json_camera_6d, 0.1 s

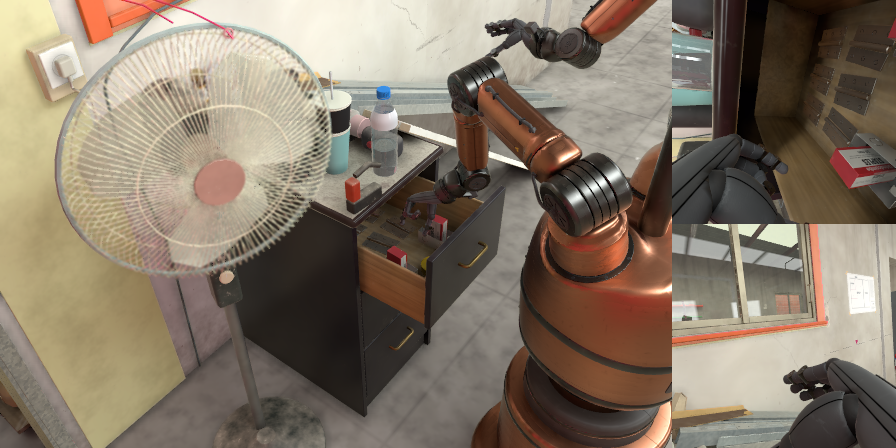R 348 -413 1427, -81 20 55, 15 -83 53, 81, tips 13 -10 103, 18 89 104, 3 90 105, -11 90 102. L 200 6 1618, -29 92 28, 78 39 -48, 37, tips 13 -5 105, 13 -72 106, 5 -36 62, -8 -34 56. Camera 1245, -7 -76 -64
{"right": {"position": [0.348, -0.413, 1.427], "rotation": [-0.565, -0.515, -0.645, 0.155, -0.834, 0.530], "gripper": 0.081, "thumb": [0.013, -0.010, 0.103], "index": [0.018, 0.089, 0.104], "middle": [0.003, 0.090, 0.105], "ring": [-0.011, 0.090, 0.102]}, "left": {"position": [0.200, 0.006, 1.618], "rotation": [0.548, -0.080, 0.833, 0.785, 0.393, -0.479], "gripper": 0.037, "thumb": [0.013, -0.005, 0.105], "index": [0.013, -0.072, 0.106], "middle": [0.005, -0.036, 0.062], "ring": [-0.008, -0.034, 0.056]}}

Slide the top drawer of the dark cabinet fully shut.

{"right": {"position": [0.348, -0.413, 1.427], "rotation": [-0.565, -0.515, -0.645, 0.155, -0.833, 0.530], "gripper": 0.081, "thumb": [0.013, -0.010, 0.103], "index": [0.018, 0.089, 0.104], "middle": [0.003, 0.090, 0.105], "ring": [-0.011, 0.090, 0.102]}, "left": {"position": [0.221, -0.028, 1.588], "rotation": [0.483, -0.119, 0.867, 0.805, 0.451, -0.386], "gripper": 0.032, "thumb": [0.013, -0.008, 0.105], "index": [0.013, -0.068, 0.106], "middle": [0.005, -0.036, 0.062], "ring": [-0.008, -0.034, 0.056]}}
